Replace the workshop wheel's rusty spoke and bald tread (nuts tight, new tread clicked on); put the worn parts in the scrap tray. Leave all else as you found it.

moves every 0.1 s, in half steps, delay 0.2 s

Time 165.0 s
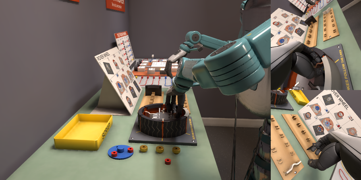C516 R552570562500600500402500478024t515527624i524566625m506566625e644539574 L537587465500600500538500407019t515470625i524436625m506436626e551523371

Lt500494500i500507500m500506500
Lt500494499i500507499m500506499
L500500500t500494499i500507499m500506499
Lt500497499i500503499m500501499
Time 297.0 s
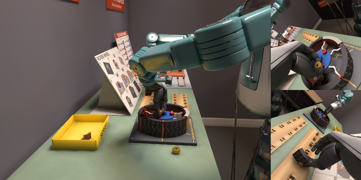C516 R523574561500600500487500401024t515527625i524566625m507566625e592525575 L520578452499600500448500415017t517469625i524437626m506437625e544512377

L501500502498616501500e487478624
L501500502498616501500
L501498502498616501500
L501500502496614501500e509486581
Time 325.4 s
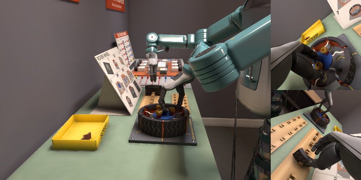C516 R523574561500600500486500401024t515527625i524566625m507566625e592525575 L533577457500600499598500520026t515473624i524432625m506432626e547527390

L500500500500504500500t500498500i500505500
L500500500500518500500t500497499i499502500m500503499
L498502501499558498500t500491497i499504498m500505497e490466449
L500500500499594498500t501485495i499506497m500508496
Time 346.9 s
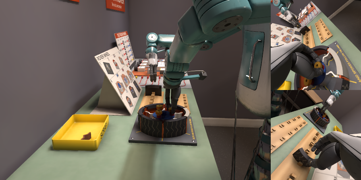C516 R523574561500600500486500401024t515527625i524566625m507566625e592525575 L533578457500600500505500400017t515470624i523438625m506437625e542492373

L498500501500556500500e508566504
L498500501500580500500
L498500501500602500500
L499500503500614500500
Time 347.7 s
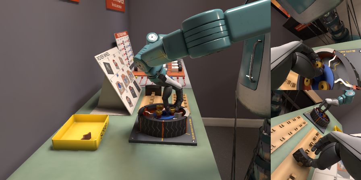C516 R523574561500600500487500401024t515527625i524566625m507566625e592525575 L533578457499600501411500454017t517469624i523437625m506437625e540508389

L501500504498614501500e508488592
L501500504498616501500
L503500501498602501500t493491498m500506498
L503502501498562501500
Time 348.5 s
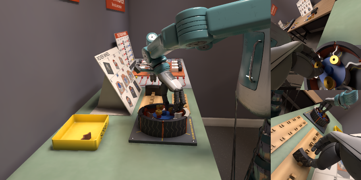C516 R523574561500600500486500401024t515527625i524566625m507566625e592525575 L532578457500600501431500572017t515469624i523437625m506436625e541505417

Lt499496499i500503499m500503499
L503500501500496500500t500501500i500499500m500499500
Lt500501500
L503500501500494500500t500502500i499498500m500498500
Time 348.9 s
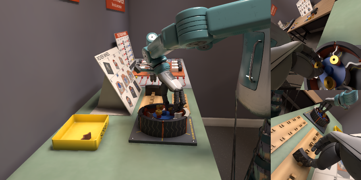C516 R523574561500600500486500401024t515527625i524566625m507566625e592525575 L532578457500600501431500573018t514469624i524437625m506436625e541505417

L502500499498464501500t500502500i499498500m500498500e498502488
L500500500500420500500t500503500i499497500m500497500
L499500498500394500500i500497500e491512438
L499502498499388498500i500498500
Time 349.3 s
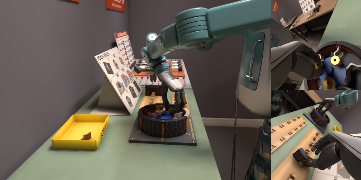C516 R523574562500600500486500401024t515527625i524566625m507566625e592525575 L533578458500600501423499564023t514471624i523434626m506434625e540505416

L498502494499388498500t503502500e495508405
L498502492500386500500t505504501
L498504494500386500500t505504501i500501500
L501502497502386499500e516496392
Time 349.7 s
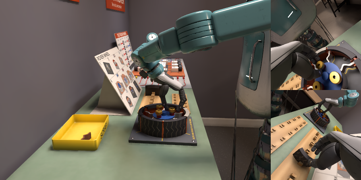C516 R523574562500600500486500401024t515527625i524566625m507566625e592525575 L533578458499600500402499481026t512472624i523431626m506432625e539508395

L501502497502388499500
L500500500502390499500t499500500e517468417
L502500499502406499500e509454444
L502498499502428499500
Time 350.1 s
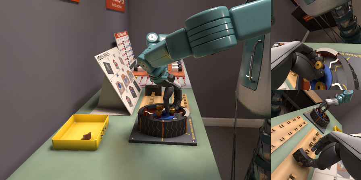C516 R523574561500600500486500401024t515527625i524566625m507566625e592525575 L532578457499600499439499421028t516475624i523432626m506432625e542506379

L502498499502444499500
L502500499502448499500e497460497
L504500501500448500500
L505500503499442498500
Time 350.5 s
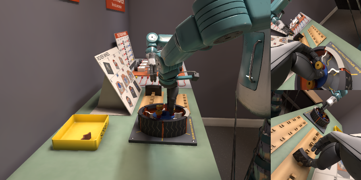C516 R523574561500600500486500401024t515527625i524566625m507566625e592525575 L533578457499600499491499400028t515475624i523432626m506432625e543498371

L501500502500436500500
L497500499501432502500
L497500499501418502500
L498500501501398502500e512574524
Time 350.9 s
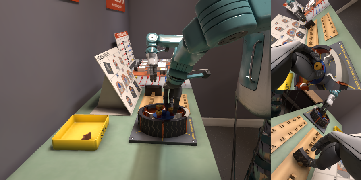C516 R523574561500600500486500401024t515527625i524566625m507566625e592525575 L533578457500600499532499405028t515475624i523432626m506432625e544501368

L496500501501388502500
L493500498501384502500e499564574
L497502499500386500500
L501502502498390501500
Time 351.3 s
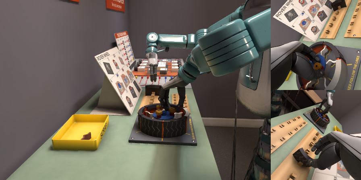C516 R523574562500600500486500401024t515527625i524566625m507566625e592525575 L533578458500600499585499447027t515475624i523432626m507433625e547516372

L502502499498422501500i501498500
L504504499498466501500i501498500e500514534
Li501498500
hold
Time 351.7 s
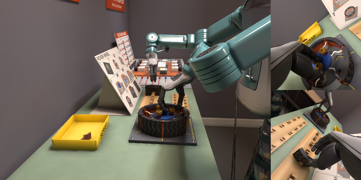C516 R523574562500600500487500401024t515527625i524566625m507566625e592525575 L533578458500600501598500519028t515475624i524433625m506432625e548528390

L500502500
Lt500495500i500503500m500504500
L498502501499504498500i500504500m500505500
L500502500499506498500t500495500m500505500
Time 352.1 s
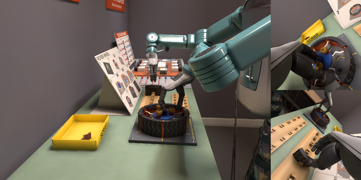C516 R523574561500600500486500401024t515527625i524566625m507566625e592525575 L533578457500600500598500520028t515475624i524432625m506432625e547527390

L500504500499506498500t500501500i500504500m500505500
L500502500500522500500t500501500i500504500m500501500
L500502500500560500500i500504501
L501500502500594500500t500495499i499500500m500502499e495450420
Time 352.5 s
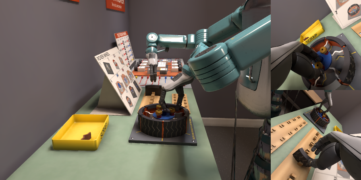C516 R523574561500600500486500401024t515527625i524566625m507566625e592525575 L533578457501600500599500516020t515472625i524437625m506437626e547527389

L502500499500608500500t501490498i499502499m500505498
L502500499500612500500t501485496i499504497m500507497e503434417
L500500500499612498500i499506498
L500500500501606497500
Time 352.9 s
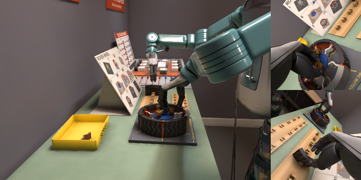C516 R523574561500600500486500401024t515527625i524566625m507566625e592525575 L533578457499600498582500443017t516470624i524438625m506438625e547515372

L500500500501590497500t499488496e487428487
L502500499501576497500
L503498501501568497500m500507498
L500498500502558499500
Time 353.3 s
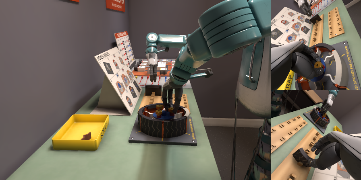C516 R523574561500600500486500401024t515527625i524566625m507566625e592525575 L533578457499600498535499406017t516470624i524438625m506438625e546504367

L498498501501550502500e490474520
L498498501500548500500t500490498i499504499m500506498e501526502
L498498501499548498500t499491498m499505498e506554494
L498500501500560500500t499489497e506568506
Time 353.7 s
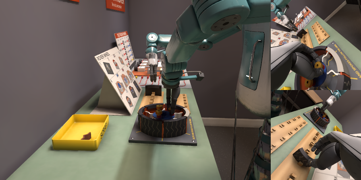C516 R523574562500600500487500401024t515527625i524566625m507566625e592525575 L533578457499600499495499400017t516470624i524438625m507438625e542493373

L498500501500584500500t499487496i499506498m500506497
L498498501500602500500t498487496m500506498
L498498501500610500500
L501498502500612500500e482510600
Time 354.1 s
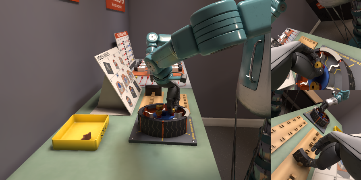C516 R523574561500600500486500401024t515527625i524566625m507566625e592525575 L533578457499600500447499415017t516470624i524437625m506438625e542505375

L501498502500612500500
L499498503498612501500e493494609
L499498503498612501500
L501498502498612501500t494489497e506484597
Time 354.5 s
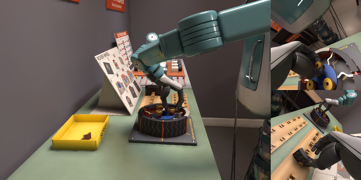C516 R523574561500600500487500401024t515527625i524566625m507566625e592525575 L533578457500600502402500479017t518469624i524437625m506438625e539508394

L501500502499612503500t491489497
L501498502499594503500t489490497e506480559
L501500504498552501500
L502500506t487493497m500508496
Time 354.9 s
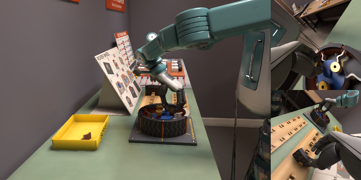C516 R523574561500600500487500401024t515527625i524566625m507566625e592525575 L533578457500600501416500554013t523466623i523438625m506438626e540506412

hold
hold
L502500506500514500500
L502502506500522500500
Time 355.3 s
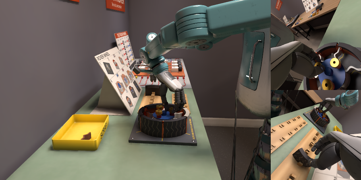C516 R523574561500600500487500401024t515527625i524566625m507566625e592525575 L532578457501600501424500565014t523467623i523438625m505438625e540504416

L503502503501518502500
hold
hold
hold
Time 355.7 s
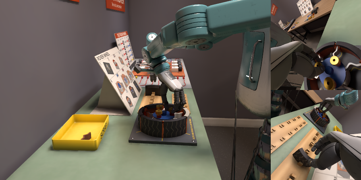C516 R523574561500600500486500401024t515527625i524566625m507566625e592525575 L533578457500600501431499572015t522467623i524438625m505438625e540504417

L501502504498500501500t494496499i500503499m501504499
L501502504498498501500t500499500i500501500m500501500
L501502504500496500500t500501500i500499500m500499500
L501502502500490500500t499502500i500499500m500498500
L501502502500456500500t498503500i500498499m500498499
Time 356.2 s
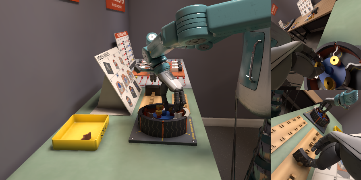C516 R523574561500600500486500401024t515527625i524566625m507566625e592525575 L533578457500600501430500571016t523468623i524437625m506437626e540504417

L502502499500420500500t498504500i499498499m500497499
L499502498500402500500i499498500
L499502498500398500500t499502500m500499500
L499502498499398498500e496508415
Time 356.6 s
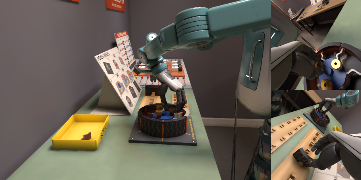C516 R523574562500600500486500401024t515527625i524566625m507566625e592525575 L533578458500600501412499547021t522470623i524434625m505434625e540506413

L501502496499398498500
L501502496500396500500t501501500i500501500
L501500497500396500500t499500501i501500500m500499501e512496400
L499498498500396500500t498501501m500498500
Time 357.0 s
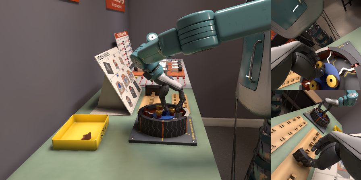C516 R523574562500600500486500401024t515527625i524566625m507566625e592525575 L533578458499600501403499476024t521472623i523433625m505433625e539508396

L499500498502400499500t496501501i500499500e517480417
L502500499502410499500t496501500m501499500
L502500499502420499500t497501500e507460458
L502500499502434499500t498501500
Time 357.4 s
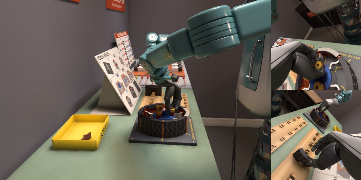C516 R523574561500600500486500401024t515527625i524566625m507566625e592525575 L533578457499600499445499416026t519473624i524433625m505432625e542506377

L502498499502462499500
hold
hold
hold
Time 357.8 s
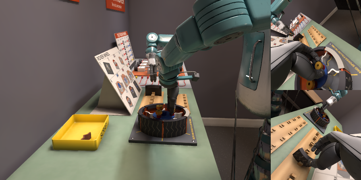C516 R523574562500600500486500401024t515527625i524566625m507566625e592525575 L533578457499600500488500401027t516474624i523432625m506431625e543499371

L500500500500502500500t499497500i500503500m500504500
L500500500500504500500t499496500i500504500m500505500
L500500500500506500500t499496500i500504500m500505500
L500500500500510500500t500499500i500505500m500506500
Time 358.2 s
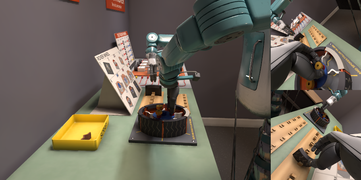C516 R523574561500600500486500401024t515527625i524566625m507566625e592525575 L533578457499600500488500401025t515473624i523434625m506433626e543499371

L500500500498536501500t500501500i500505500e501532510
L500500500500566500500t500497499i500501499m500501499
L499502498499586498500t500491498i500502499m500502498
L500502500500594500500t501486496i499505498m500504497
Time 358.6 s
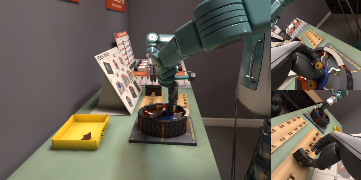C516 R523574562500600500486500401024t515527625i524566625m507566625e592525575 L533578457499600499469499405020t515473624i524437626m506438626e543502372

L500500500500598500500t501487496i499507498m500506497e483512583
L501498502500600500500t499488497m500506498
L503498501500600500500i499507498
L502498499498598501500e494494592
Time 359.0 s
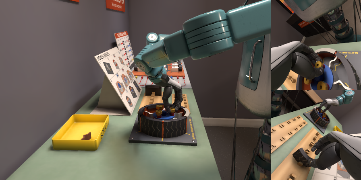C516 R523574561500600500486500401024t515527625i524566625m507566625e592525575 L533578457500600501416500445017t518469624i524437625m506438625e541508384

L500500500499598503500t496488496
L500500500499600503500e502486585
L500500500499600503500t493488496e504478578
L500500500499598503500
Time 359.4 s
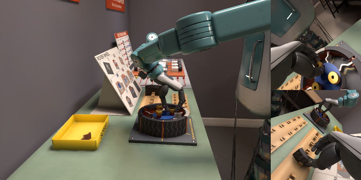C516 R523574561500600500487500401024t515527625i524566625m507566625e592525575 L533578457501600501402500522016t520469624i524437625m506439625e539507407

L498500501499570503500t490489497
L501500504498534501500
hold
L501502502501502502500
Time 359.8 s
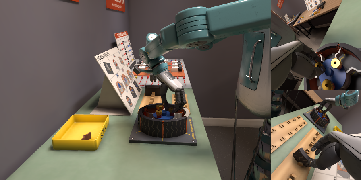C516 R523574561500600500487500401024t515527625i524566625m507566625e592525575 L533578457501600500424501565016t521469624i524438625m506438625e540505416

L501502502
hold
L501502502500504500500
L501502502500514500500
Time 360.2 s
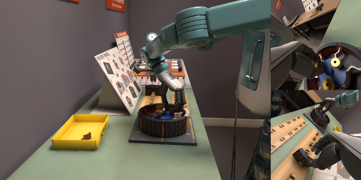C516 R523574561500600500486500401024t515527625i524566625m507566625e592525575 L533578457501600500424500565016t521469624i524438625m506438625e540505416

L501502502501520502500t490488496i499505499
L500500500501514502500
hold
hold
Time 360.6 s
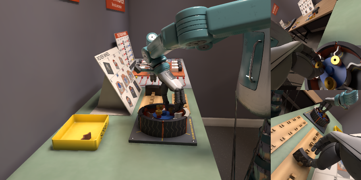C516 R523574561500600500486500401024t515527625i524566625m507566625e592525575 L533578457501600501430500572017t516470624i524437625m506438625e541505417

Lt497492498i500504499m500503499
Lt504499500i500501500m500501500
Lt505502501i500499500m500499500
Lt504502500i500498500m500498500
Lt503502500i500498500m500497500
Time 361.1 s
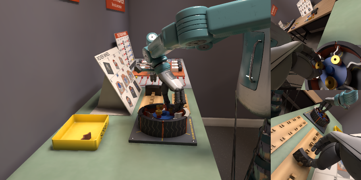C516 R523574561500600500486500401024t515527625i524566625m507566625e592525575 L533578458501600501431500572017t512470624i524437626m506439625e541505417

Lt502502500i500497500m500497500
Lt501505500i500496500m500494500
Lt500504500
Lt500502500
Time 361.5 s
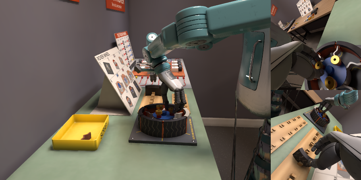C516 R523574561500600500486500401024t515527625i524566625m507566625e592525575 L533578457500600501431500573023t515473624i524434626m506435625e540505417

hold
L501496502500498500500
L501484502500488500500e497486497
L500474500500470500500
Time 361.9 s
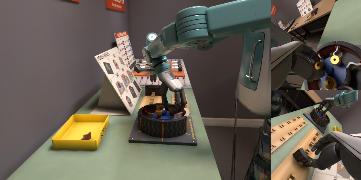C516 R523574561500600500486500401024t515527625i524566625m507566625e592525575 L533578457500600501431500572030t516476624i524431626m506431625e540505417

L501476497500442500500
L504484499500418500500
L506488498500408500500e489502434
L508488499500406500500t499500500e492496423
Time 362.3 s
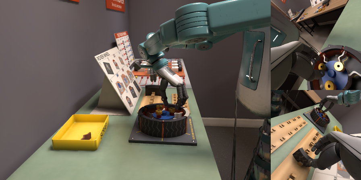C516 R523574562500600500486500401024t515527625i524566625m507566625e592525575 L533573457500600501413499548030t516476624i524431626m506431625e539503414

L512490498502406499500e497496411
L514492498502406499500e503498405
L514494498501406497500e509496405
L514496498502406499500e514492405
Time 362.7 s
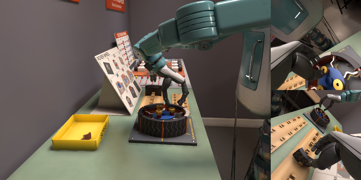C516 R523574562500600500486500401024t515527625i524566625m507566625e592525575 L535571457499600500402499482030t515476624i524431626m506431625e538502398

L514498498502406499500e517486410
L516500497502408499500
L514500498500410500500
L514500498501414502500e512448458
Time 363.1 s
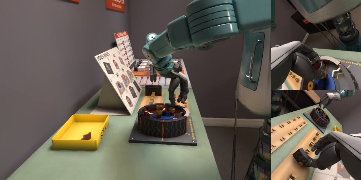C516 R523574561500600500486500401024t515527625i524566625m507566625e592525575 L538570457499600500435499424030t515476624i524431626m506431625e540501379

L515498500502426499500e505440482
L515498500502438499500e507470481
L512500498501442497500e512516473
L512500498502438499500
